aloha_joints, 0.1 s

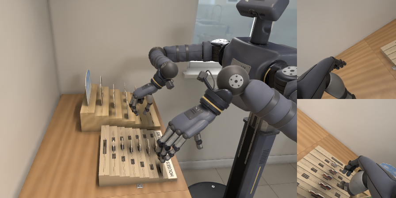R joints 80 25 -83 109 42 -96 88, 545 -47 1049, 5 -1 -100, 99 -16 5, 20, tips 15 30 124, 24 64 125, 6 65 125, -10 40 66, -21 39 59. L joints 69 65 -46 106 67 -86 33, 556 353 1163, 0 0 -100, -100 0 0, 96, tips 15 12 123, 21 -106 124, 4 -106 125, -13 -107 122, -28 -104 102. Torso joints 762. Base. Camera 807 781 1549, -30 -84 -45, -95 31 6
[1.208, 1.135, -0.801, 1.844, 1.167, -1.494, 0.569, 1.00, 0.015, 0.012, 0.123, 0.021, -0.106, 0.124, 0.004, -0.106, 0.125, -0.013, -0.107, 0.122, -0.028, -0.104, 0.102, 1.391, 0.443, -1.443, 1.909, 0.731, -1.670, 1.536, 0.20, 0.015, 0.030, 0.124, 0.024, 0.064, 0.125, 0.006, 0.065, 0.125, -0.010, 0.040, 0.066, -0.021, 0.039, 0.059, 0.762, 0.000, 0.000, 0.000]

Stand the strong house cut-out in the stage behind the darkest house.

[1.210, 1.134, -0.801, 1.844, 1.167, -1.497, 0.568, 1.00, 0.015, 0.012, 0.123, 0.021, -0.106, 0.124, 0.004, -0.106, 0.125, -0.013, -0.107, 0.122, -0.028, -0.104, 0.102, 1.407, 0.579, -1.411, 1.913, 0.776, -1.599, 1.429, 0.20, 0.015, 0.030, 0.124, 0.024, 0.064, 0.125, 0.006, 0.064, 0.125, -0.010, 0.040, 0.066, -0.021, 0.039, 0.059, 0.761, 0.000, 0.000, -0.001]
